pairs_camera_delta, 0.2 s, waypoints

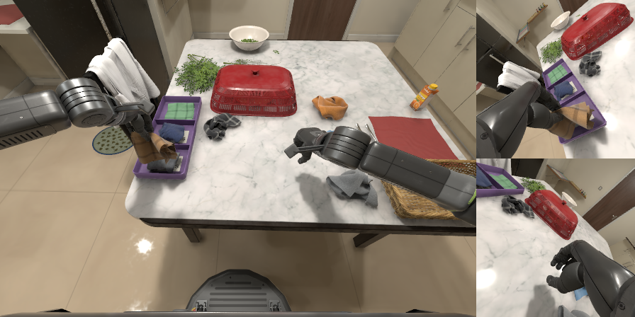R 187 -11 638, -1 51 86, -10 -86 50, 20, tips 15 29 125, 21 64 126, 4 65 126, -13 65 122, -28 67 110. L -263 -71 610, 3 60 80, 0 80 -60, 0, tips 16 -38 126, 22 -53 126, 8 -52 127, -13 -48 122, -28 -49 109. Base. Head 0 52. Camera 641, 0 -60 -80

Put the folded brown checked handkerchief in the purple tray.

R: position x=+0 y=-3 z=+6 rotation rx=-0.4 ry=+0.0 rz=+0.0 grip=+1 thumb thumb_x=+0 thumb_y=+0 thumb_z=+0 index index_x=+0 index_y=+0 index_z=+0 middle middle_x=+0 middle_y=+0 middle_z=+0 ring ring_x=+0 ring_y=+0 ring_z=+0 little little_x=+0 little_y=+0 little_z=+0 | L: position x=+0 y=-2 z=+6 rotation rx=-0.5 ry=+0.0 rz=+0.0 grip=+1 thumb thumb_x=+3 thumb_y=-38 thumb_z=-19 index index_x=-3 index_y=+19 index_z=-9 middle middle_x=-3 middle_y=+14 middle_z=-8 ring ring_x=+0 ring_y=+1 ring_z=+0 little little_x=+0 little_y=+0 little_z=+0 | base forward=+41 left=+0 turn_left=+0.1 | head pan=-0.1 tilt=-0.1
